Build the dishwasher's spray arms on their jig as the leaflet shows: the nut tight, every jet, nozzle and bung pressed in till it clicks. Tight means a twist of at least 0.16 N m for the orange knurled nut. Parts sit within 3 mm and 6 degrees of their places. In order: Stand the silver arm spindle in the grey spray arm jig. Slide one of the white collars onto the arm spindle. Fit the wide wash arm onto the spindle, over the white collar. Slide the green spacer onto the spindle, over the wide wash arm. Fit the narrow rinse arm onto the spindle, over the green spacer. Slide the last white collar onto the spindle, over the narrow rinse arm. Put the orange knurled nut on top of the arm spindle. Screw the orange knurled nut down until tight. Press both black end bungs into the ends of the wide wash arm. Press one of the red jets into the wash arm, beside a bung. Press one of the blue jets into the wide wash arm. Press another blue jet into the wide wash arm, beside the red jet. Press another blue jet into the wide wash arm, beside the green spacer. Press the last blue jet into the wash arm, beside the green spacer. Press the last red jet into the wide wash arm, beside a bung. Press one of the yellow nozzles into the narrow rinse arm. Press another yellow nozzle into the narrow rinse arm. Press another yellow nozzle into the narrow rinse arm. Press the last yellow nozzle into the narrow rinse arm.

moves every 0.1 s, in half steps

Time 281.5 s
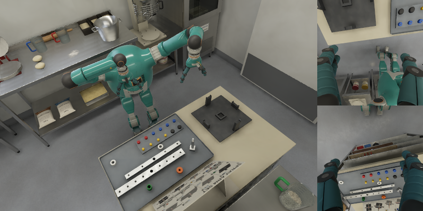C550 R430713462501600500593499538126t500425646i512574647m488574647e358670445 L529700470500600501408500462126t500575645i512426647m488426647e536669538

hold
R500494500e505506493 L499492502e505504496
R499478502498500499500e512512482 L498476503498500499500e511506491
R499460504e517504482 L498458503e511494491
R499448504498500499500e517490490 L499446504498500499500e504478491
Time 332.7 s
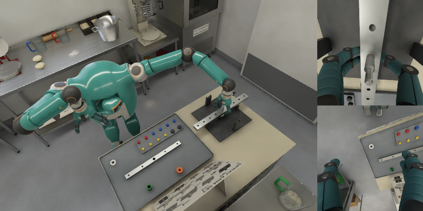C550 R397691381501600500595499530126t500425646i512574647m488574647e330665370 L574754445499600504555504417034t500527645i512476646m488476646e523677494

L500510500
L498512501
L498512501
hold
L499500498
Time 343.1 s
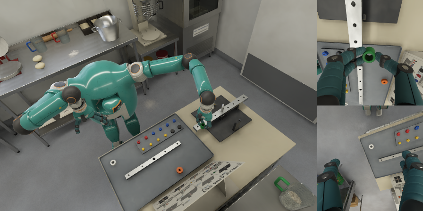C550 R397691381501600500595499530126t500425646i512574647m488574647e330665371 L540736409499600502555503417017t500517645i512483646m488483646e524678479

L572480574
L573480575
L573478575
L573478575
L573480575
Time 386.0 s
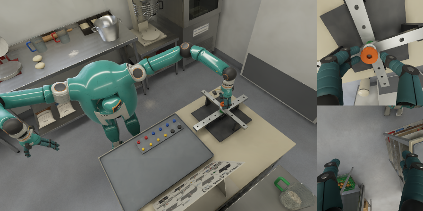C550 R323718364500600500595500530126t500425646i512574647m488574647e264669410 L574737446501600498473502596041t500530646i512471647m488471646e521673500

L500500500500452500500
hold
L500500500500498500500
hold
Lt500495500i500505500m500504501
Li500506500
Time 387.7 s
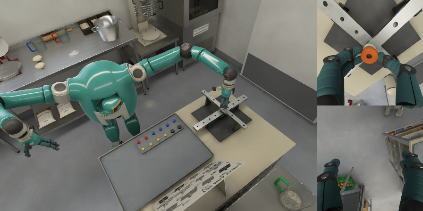C550 R323718364500600500595500530126t500425646i512574647m488574647e264669410 L574737446499600498538503592029t500523645i512476647m488477647e522674499

L502500499502616499500t500491497m500506498
L502500499502616499500i500509497m500507498
L502500499500618500500m500506498
L502500499500618500500
L502500499499616498500
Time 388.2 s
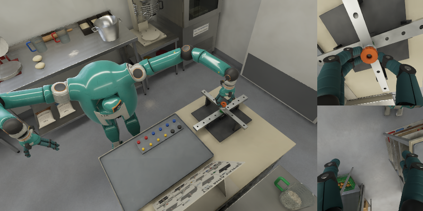C550 R323718364500600500595500530126t500425646i512574647m488574647e264669410 L575737445497600500600503507028t500523645i512476647m488478646e523676497

L501500497501616497500
L499500498501616497500t500491497
L499500498500616500500
L500500500500616500500i500509498
L499500498499618498500
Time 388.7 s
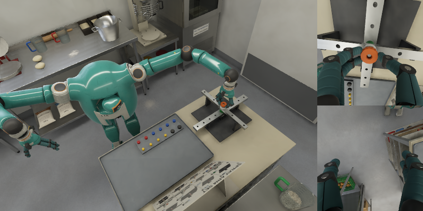C550 R323718364500600500595500530126t500425646i512574647m488574647e264669410 L574737445498600502552503415028t500523645i512476646m488478646e523677497

L499500498499618498500
L499500498499616498500m500506498
L497500499499616498500
L497500499502616499500t500492498i500508498m500505499
L498500501502616499500t500491497i500509498m500506499
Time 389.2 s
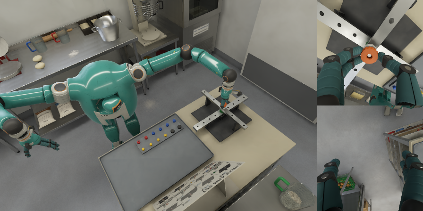C550 R323718364500600500595500530126t500425646i512574647m488574647e264669410 L574737445501600502448502415028t500523645i512476647m488478646e522676498

L498500501500618500500t500492498i500508498m500505499
L498500501500616500500t500491497i500509498m500506499
L499500503499616498500t500490497i500509497m500506498
L499500503499616498500
L499500503500614500500t500491497
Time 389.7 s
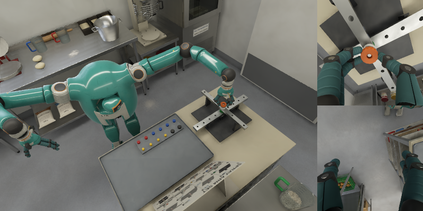C550 R323718364500600500595500530126t500425646i512574647m488574647e264669410 L574737445503600500400503508028t500523645i512476647m488478646e521673500

L501500502500602500500
L500500500500584500500
L500498500502548499500t500494498i500507498m500504499
L500500500500516500500
hold
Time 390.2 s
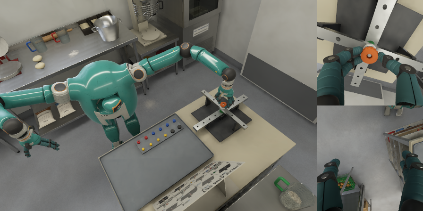C550 R323718364500600500595500530126t500425646i512574647m488574647e264669410 L574737445501600499423502564029t500523645i512476646m488478646e521673500

Lt500493498
Lt500495499i500505499m500503500
Lt500498500i500502500m500501500
Lt500501500i500499500m500499500
Lt500502500i500498500m500498500
Lt500503500i500497500m500497500
Lt500504500i500496500m500496500
hold
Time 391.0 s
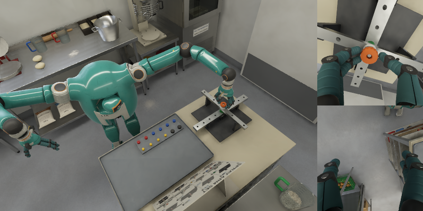C550 R323718364500600500595500530126t500425646i512574647m488574647e264669410 L574737445501600498423502564037t500527646i512472647m488474646e521673500

Lt500503500
Lt500502500m500498500
hold
L500500500500496500500t500501500
L500498500500466500500
L500498500500432500500
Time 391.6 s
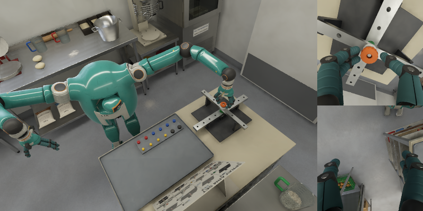C550 R323718364500600500595500530126t500425646i512574647m488574647e264669410 L574737446502600499413502549042t500530646i512471647m488471646e521673500

L501500497500408500500
L501500497501392502500
L501500497499386503500
L501500497500384500500
L501500497500384500500
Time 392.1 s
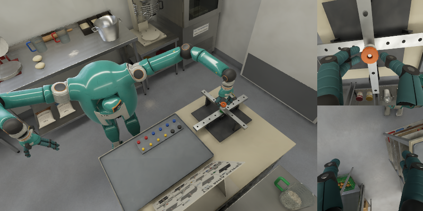C550 R323718364500600500595500530126t500425646i512574647m488574647e264669410 L574737445502600501413502451042t500530646i512471647m488471646e522675499

L500500500500384500500
L501500502500382500500
L502500499498382501500e501500495
L502500499498384501500
L502500499500386500500
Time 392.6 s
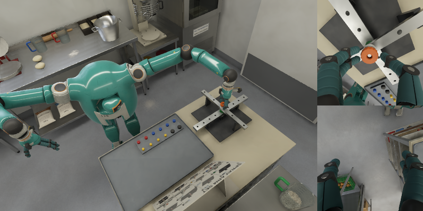C550 R323718364500600500595500530126t500425646i512574647m488574647e264669410 L574737445500600502505502400042t500530646i512471647m488471646e522676498

L501500502501384502500
L501500502499384503500
L502500499498384501500
L502500499500384500500
L501500502501384502500
